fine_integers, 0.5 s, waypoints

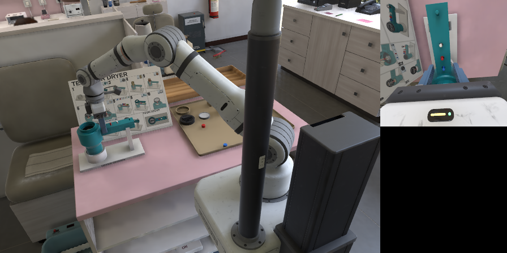R 572 424 151, 0 1 -100, -100 2 0, 48. Base. Camera -456 427 771, 78 -28 -56, -38 -92 -6
57163,42439,15148,-21913,22448,129,4842,0,0,0

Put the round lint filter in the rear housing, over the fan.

57525,40359,20642,-22738,21604,121,4842,5,1,0
